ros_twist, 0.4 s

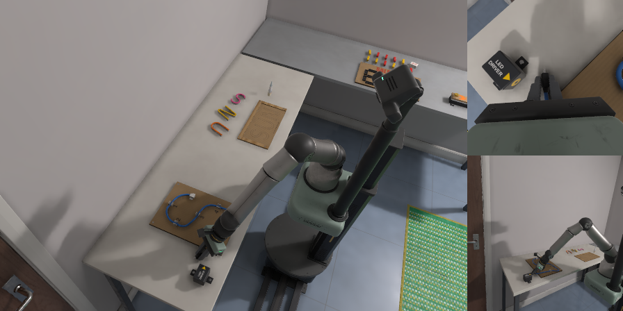R 386 545 17, 34 42 -84, 77 -63 0, 16. Base. Camera 138 1029 1276, 20 -61 -76, -92 -39 7

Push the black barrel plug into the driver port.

twist: {linear: {x: 0.003, y: 0.006, z: 0.005}, angular: {x: 0.03, y: -0.01, z: 0.04}}
gripper: {position: 0.007}
cmd_vel: {linear: {x: 0.000, y: 0.000}, angular: {z: 0.000}}
